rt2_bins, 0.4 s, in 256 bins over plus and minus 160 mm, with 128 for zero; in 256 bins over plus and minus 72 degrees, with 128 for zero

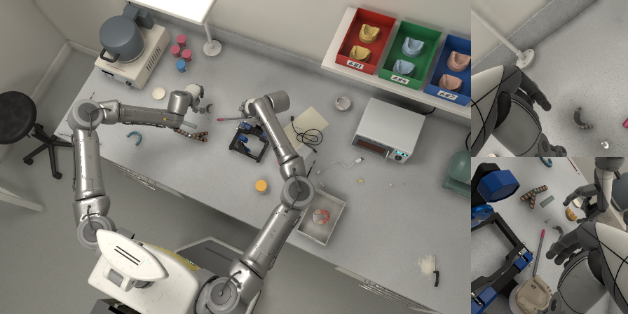R 763 -7 124, 20 -5 -98, -18 98 -9, 82, tips 11 2 134, 25 100 136, 7 100 135, -11 100 132. L 737 264 81, -5 4 -100, -98 -18 4, 37, tips 13 -14 134, 16 -87 136, 6 -47 80, -11 -43 71. Base. Camera 211 -364 1599, 23 23 -95, 43 -90 -12

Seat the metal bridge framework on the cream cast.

0 128 128 128 128 128 128 53 128 128 128 128 128 128 128 128 128 128 128 128 143 110 91 122 123 127 165 128 128 128 128 128 128 128 128 128 128 128 128 128 128 128
